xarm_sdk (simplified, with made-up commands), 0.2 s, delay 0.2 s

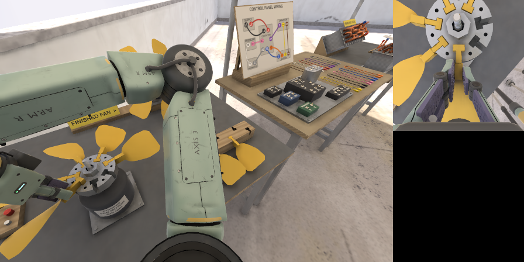R 429 295 206, 26 -7 -96, -41 -91 -5, 13. Base. Camera 238 -6 559, 73 -5 -69, -7 -100 0
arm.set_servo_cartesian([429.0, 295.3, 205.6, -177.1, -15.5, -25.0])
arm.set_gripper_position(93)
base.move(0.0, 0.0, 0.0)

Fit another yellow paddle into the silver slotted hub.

arm.set_servo_cartesian([427.2, 296.4, 196.1, -179.7, -19.6, -23.3])
arm.set_gripper_position(51)
